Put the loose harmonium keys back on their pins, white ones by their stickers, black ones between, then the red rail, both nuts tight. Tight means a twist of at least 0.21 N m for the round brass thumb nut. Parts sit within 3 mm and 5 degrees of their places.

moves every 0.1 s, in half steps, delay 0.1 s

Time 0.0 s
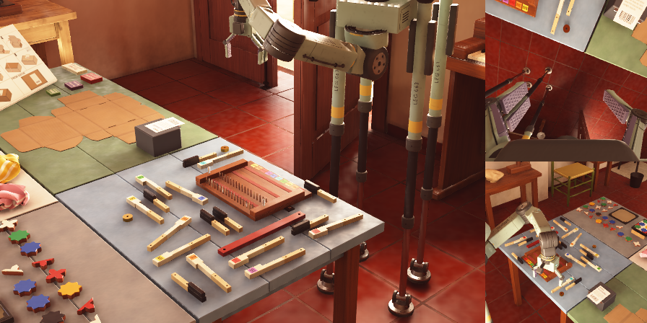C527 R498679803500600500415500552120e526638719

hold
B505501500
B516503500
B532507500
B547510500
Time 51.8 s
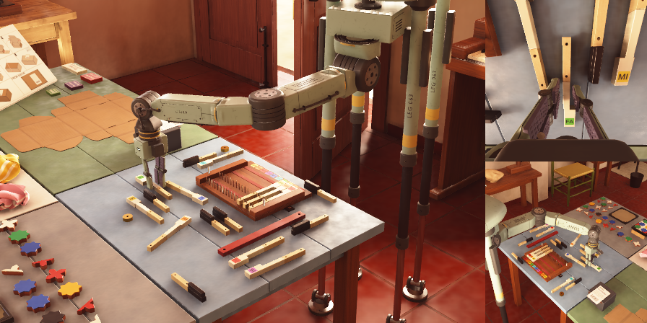C527 R428741709500600500421500439020e512672677

hold
hold
hold
R500492500
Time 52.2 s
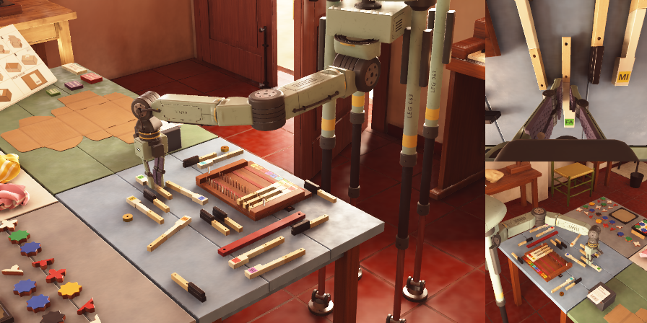C527 R428741709500600500421500439012e512672677

R500482500
R504456500500504500500
R514438498500508500500
R535432492500520500500e531470470
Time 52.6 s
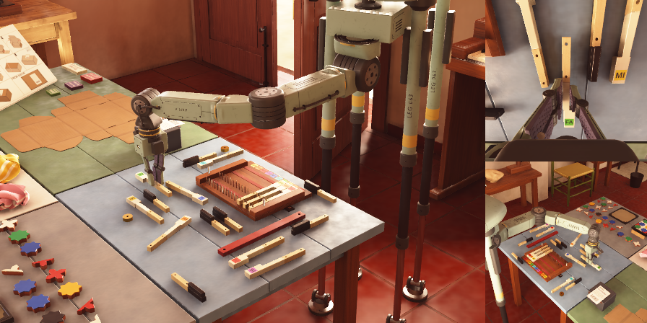C527 R428737709500600500421500439011e512670677

R561442487500534500500e549478454
R588464479500552500500
R606484477500562498500
R622498475500570498500
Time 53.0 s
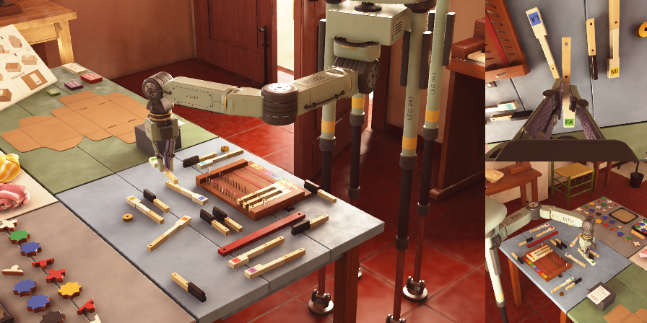C527 R439725707499600500409499459011e522665668

R622500475502570498500
R626500473502574498500
R624500473500572496500
R626502473500572496500
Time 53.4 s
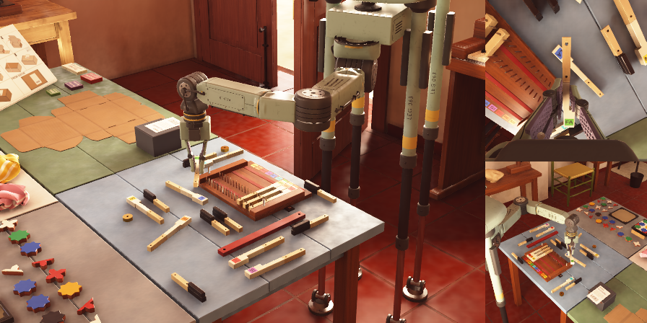C527 R464725701498600500400498507011e543665655

R624502473500572498500
R618500475502570498500e616514476
R614502476500566498500
R594508480500554498500
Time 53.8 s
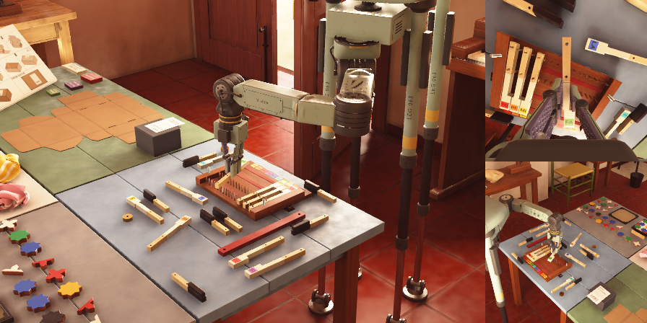C527 R489725696499600500417499555011e567666648

R569516486500540498500
R539522491501524496500
R518526496500512498500
R504520500
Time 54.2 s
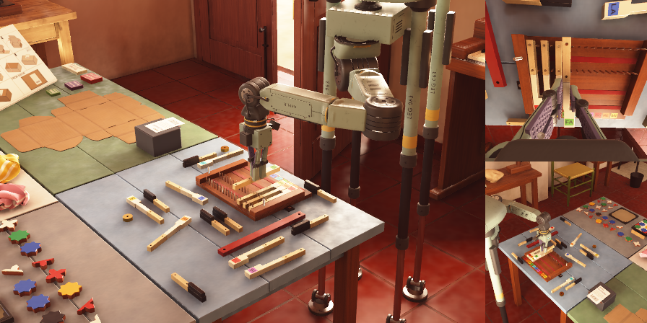C527 R504728693500600500437500577011e583668647

R502512500
R500504500
hold
hold
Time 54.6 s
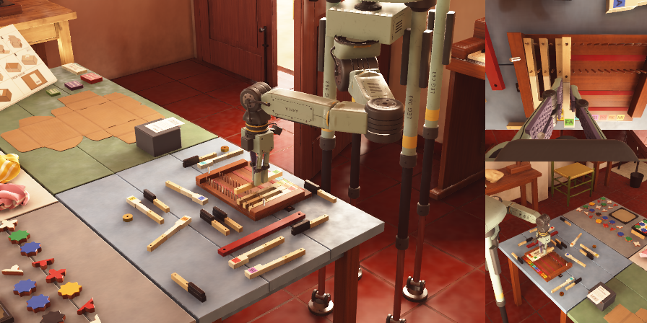C527 R505731693500600500438500579011e583670647

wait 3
R498502498
R498504498
R498506498
R500506500
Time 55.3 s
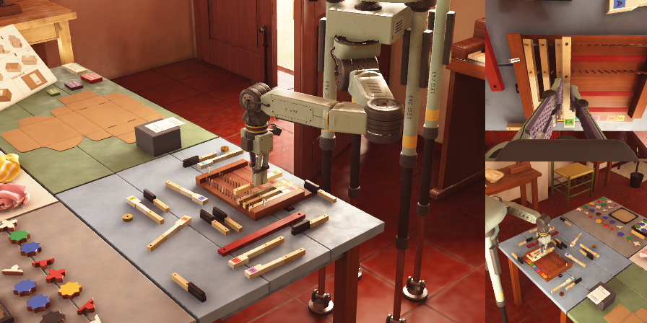C527 R505731692500600500438500579011e583670647

R500508500
R500510500
R500510500
R500510500
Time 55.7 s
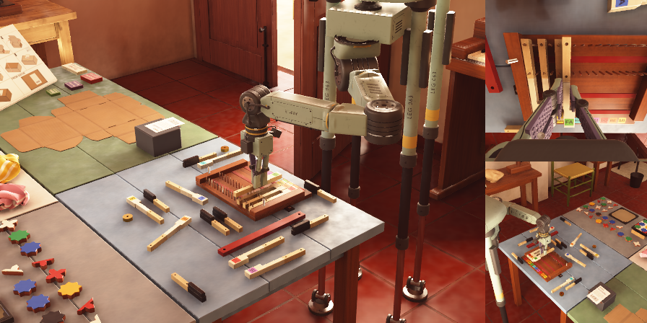C527 R505733692500600500438500579011e583671647

R500510500
R500510500
R500510500
R500510500
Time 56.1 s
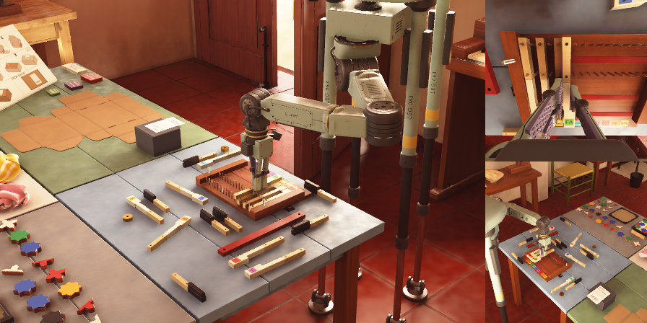C527 R505735692500600500438500579011e583672647

hold
R500504500500500500510
R500502500500500500505
hold
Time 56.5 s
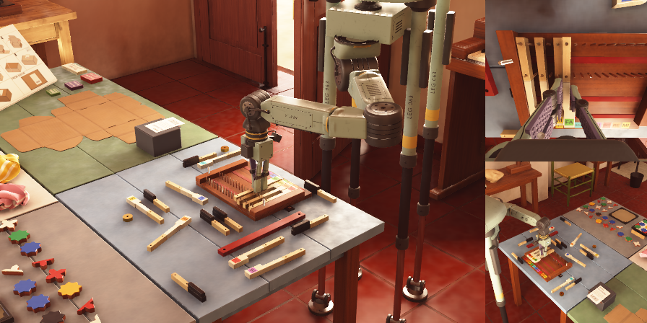C527 R505736692500600500438500578011e583672647

hold
hold
hold
hold
hold
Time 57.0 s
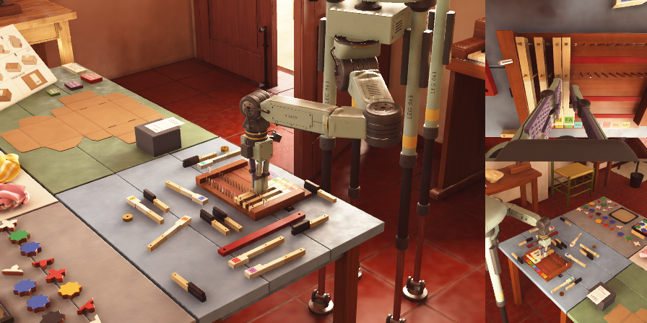C527 R505736692500600500438500579017e583672647

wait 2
R500490500
R500480502500500500507
R497476508
R490480519
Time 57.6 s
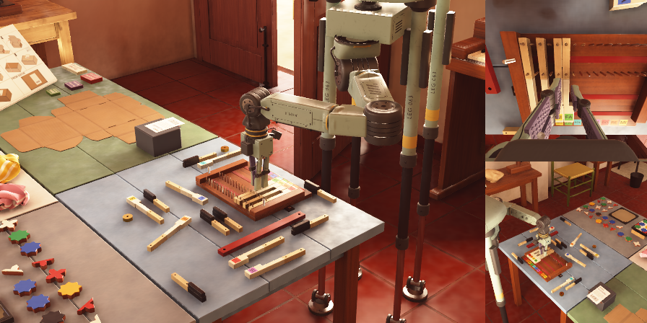C527 R505734693500600500438500578018e583671647

R479486545
R468494570e420506504
R457500596
R447502611502502500500
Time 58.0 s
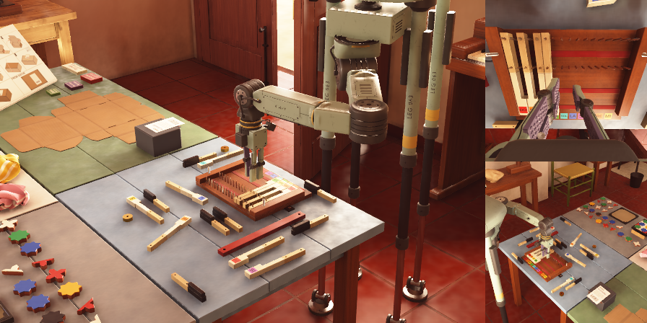C527 R500731703500600500438500578024e574670647

R446502617
R446500619500502500500
R446500617
R446500619
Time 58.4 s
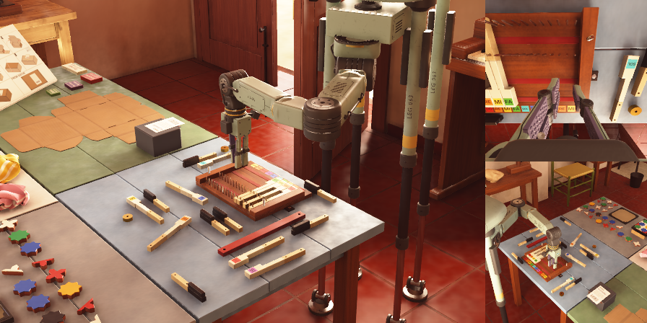C527 R489731728501600500439501579024e546670653

R449500613502502502500
R452500605
R462506583e429510559
R473510558e451514546
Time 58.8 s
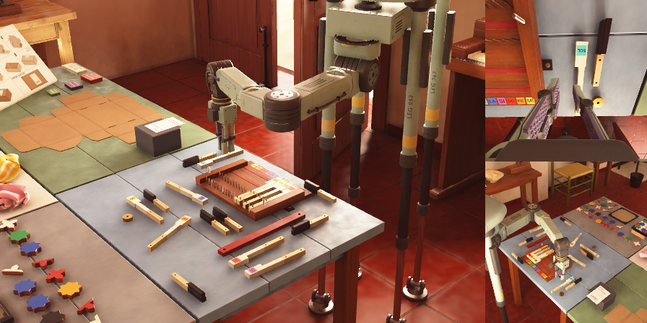C527 R478731750501600500440500580024e521670668

R486512530
R493508511
hold
hold
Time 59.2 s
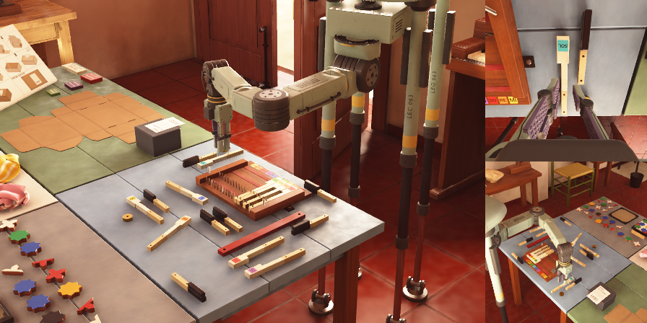C527 R476733756500600500440500580024e515672674

hold
hold
hold
R502504498500502500500
R502508498
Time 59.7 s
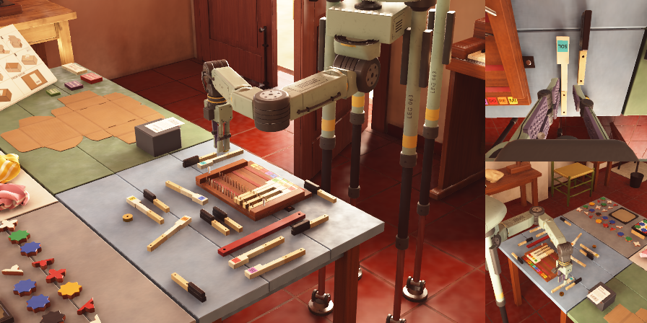C527 R476733756500600500440500580024e515672674

R501518496
R503526496500502500500
R503532496
R502530498
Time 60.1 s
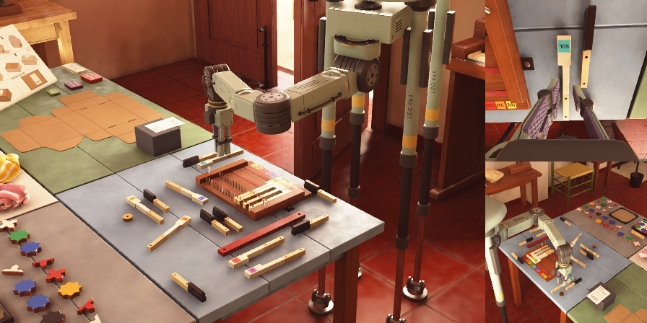C527 R476738755500600500441500581024e516673674

R500520500
R500510500500500500476
R500504500
R500502500
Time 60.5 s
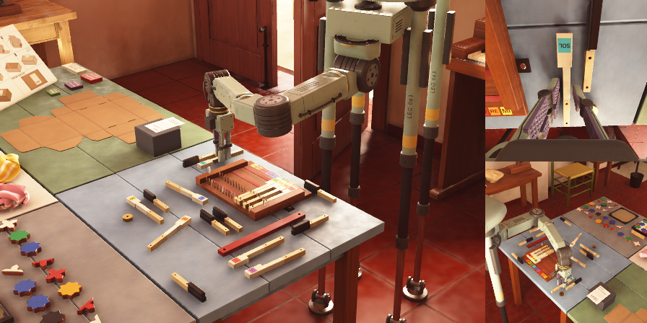C527 R476741755500600500441500581021e516675674

hold
hold
hold
hold
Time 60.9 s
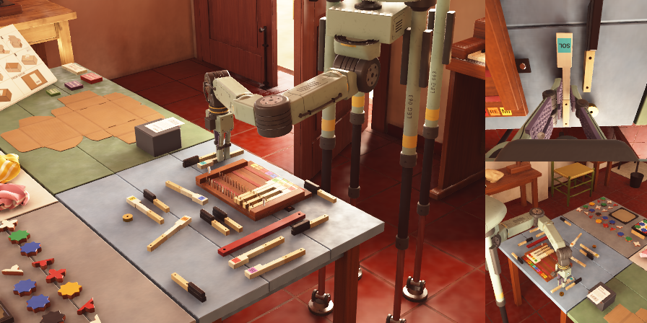C527 R476742755500600500441500581012e516676674

R500492500
R500480500
R500454498498494500500
R503434492498486500500
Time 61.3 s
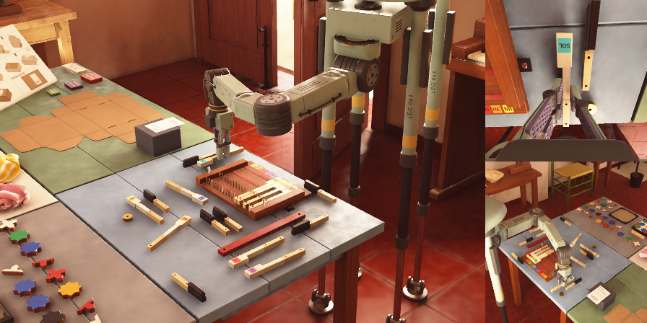C527 R476739755500600500441500581011e516675673

R509430479500466500500
R516446464500442498500
R522470449500418498500
R525488439500404498500e553498457
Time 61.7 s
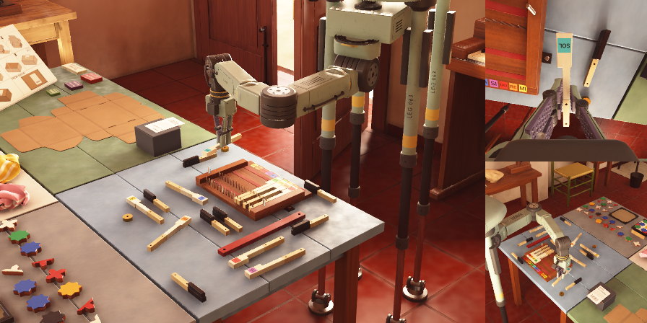C527 R479726750500600500419500559011e519668670

R528498434500396500500
R530500432500392500500
R528498434500394500500
R528500434500394498500e568500461
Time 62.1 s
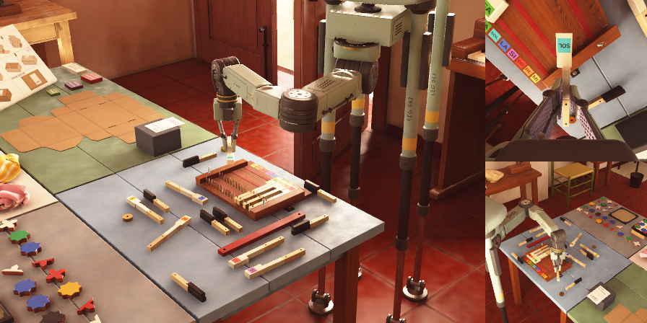C527 R484726736500600500401500490011e532667661

R528502432500392498500
R528502432500392500500
R528502434498394500500
R528498434498392500500
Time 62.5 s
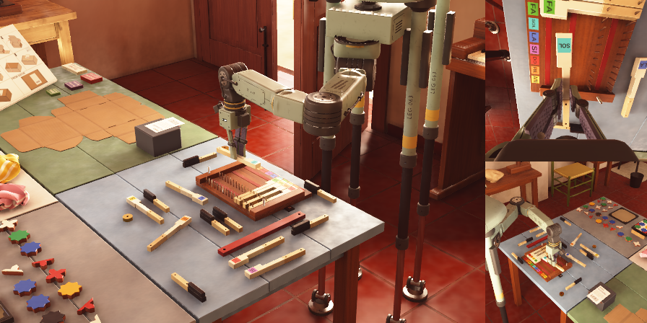C527 R490726722500600501435500424011e546667653

R528500434500392498500
R528500432500392498500e576498481
R528500432500394500500e573502487
R527500438500400500500
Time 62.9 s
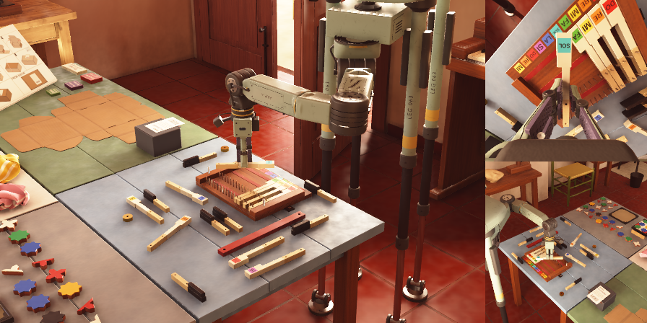C527 R496726709500600500507500400011e562665649

R522506449500416500500
R517512460498436498500
R511520474498460498500
R505524489500480500500
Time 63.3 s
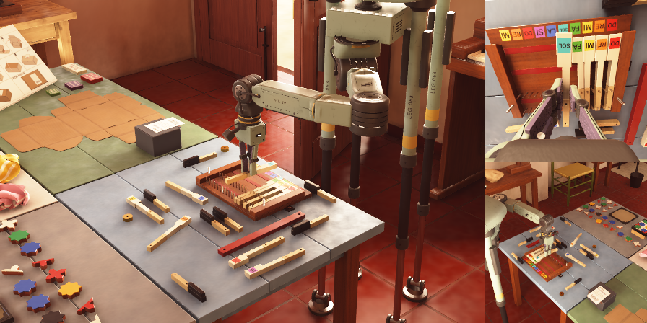C527 R500727699500600500558500419011e574665647

R502522498
R500512500
hold
R500502500
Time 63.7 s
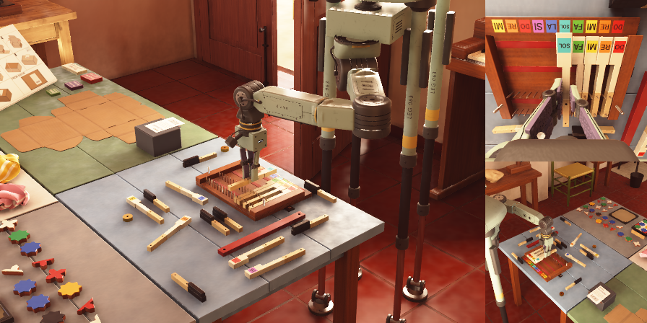C527 R501731698500600500562500422011e576667647

hold
R500500500
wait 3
R500502500
R500504500
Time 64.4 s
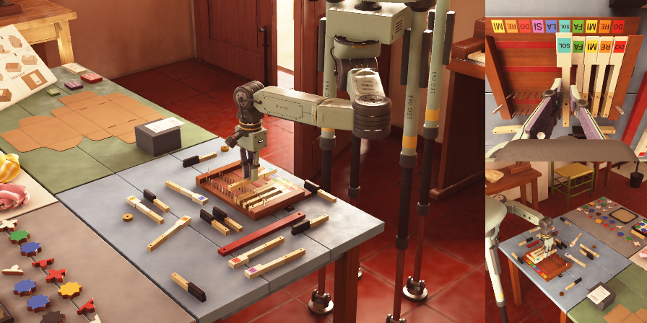C527 R501731698500600500562500422011e576667647

R498508500
R498508500
R500510500
R500510500
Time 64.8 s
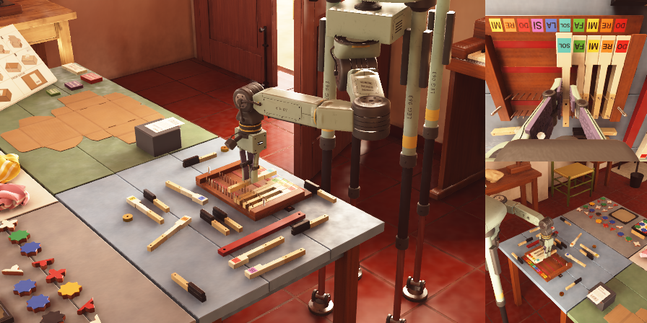C527 R500733698500600500562500421011e575667647

R500510500
R500510500
R500510500
R500510500
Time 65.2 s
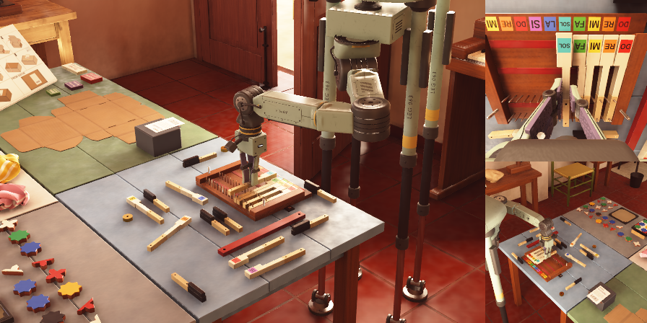C527 R501735698500600500562500421011e575668647

R500510500
R500510500
R500510500
R500508500
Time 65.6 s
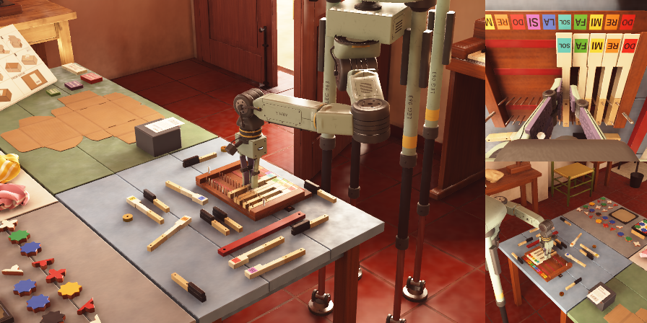C527 R500737698500600500562500421011e575669647

R500504500500500500510
R500500500500500500505
R500500500
hold
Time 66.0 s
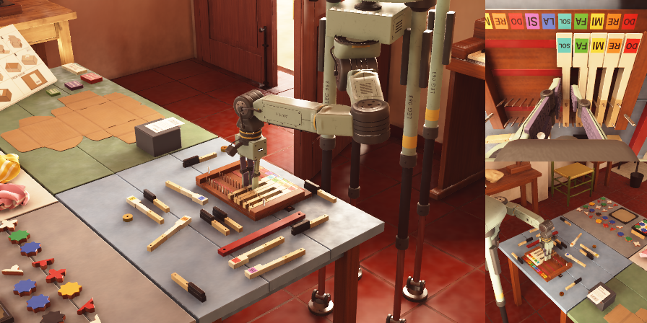C527 R500738698500600500562500421017e575670647

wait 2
R500490500
R500478500500500500507
R498468500500502500500
R492468501500508500500
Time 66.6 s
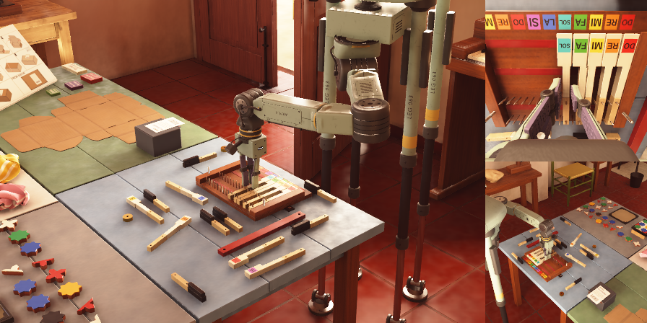C527 R500736698500600500562500421017e575669647

R470480502500524500500
R446494503500544500500
R416500504500570500500e421508510
R392500507500590500500e397510519
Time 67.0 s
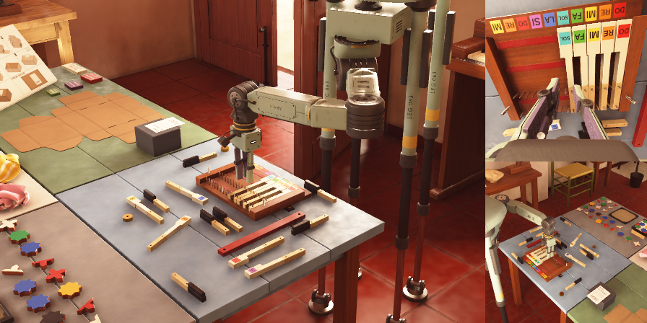C527 R495731698500600500548500412024e570667648

R382500508500600500500
R376500509498606502500
R378500507498604502500
R384500506500598502500
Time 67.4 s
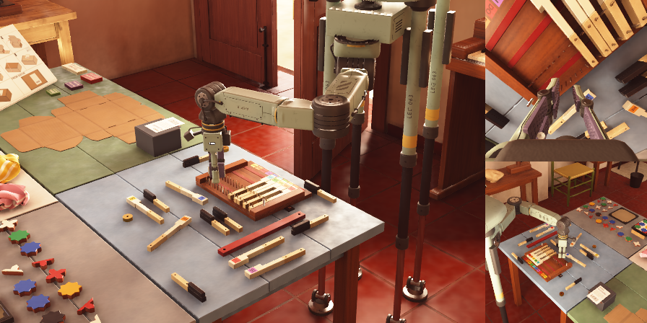C527 R475731699501600501491501400024e548668653

R410504505500576502500
R436510504500554502500
R466512502498530502500
R486510500498514502500
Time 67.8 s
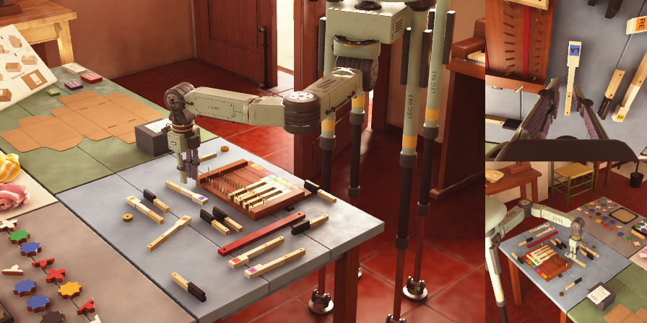C527 R452732701501600500432501426024e533668660

hold
R500502498500500502500
R500500500
hold
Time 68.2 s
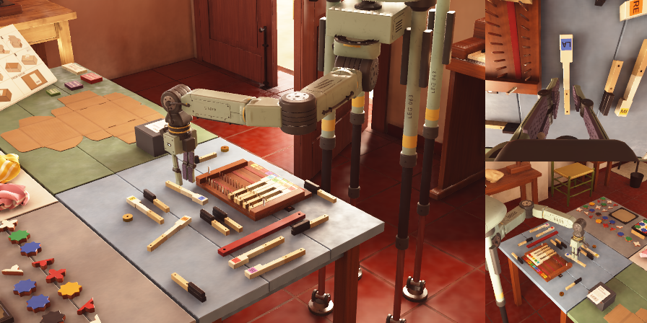C527 R451734701500600500428500431024e531669661

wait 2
R500504498
R502508498500498500500
R504518498500496500500
R504526498500496500500
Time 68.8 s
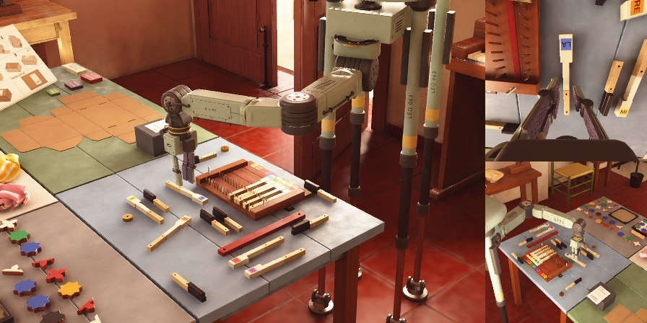C527 R451734701500600500428500430024e532669661

R502530498
R500530498
R500520498
R500510500500500500476
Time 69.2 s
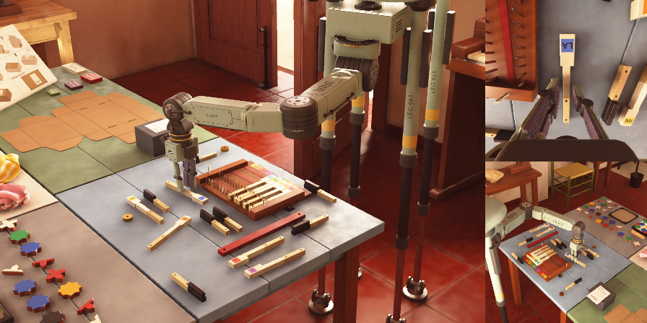C527 R451740700500600500430500429024e532672661

R500504500
hold
hold
hold
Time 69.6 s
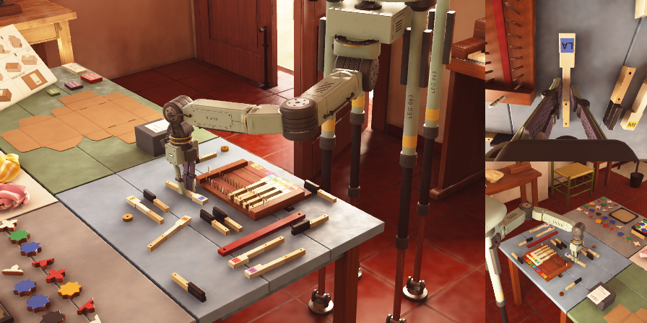C527 R451741700500600500430500429012e532673661

hold
hold
R500492500
R500482502500498500500
